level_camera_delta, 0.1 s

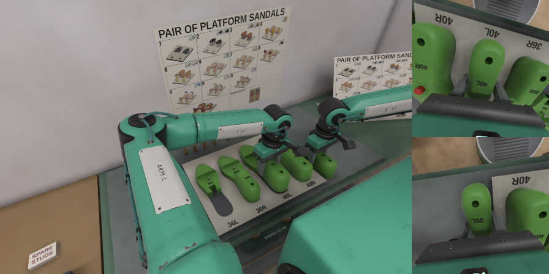R 365 578 545, 0 100 0, -89 0 -46, 48. L 175 556 496, 0 100 0, -88 0 -48, 54. Base. Camera 614, -5 62 78, 100 8 0

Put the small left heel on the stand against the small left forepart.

R500500500500500500490 L500511501499500500490 B500500500
